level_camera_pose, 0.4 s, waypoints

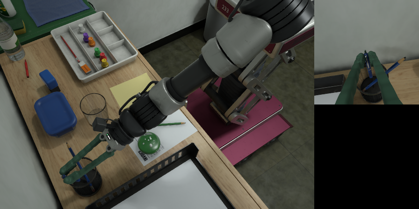R -219 673 231, -78 44 -46, -53 -6 85, 8. Camera 799, 0 84 55, 100 0 0
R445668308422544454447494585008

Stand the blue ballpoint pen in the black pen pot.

R445668308422543454447494585030
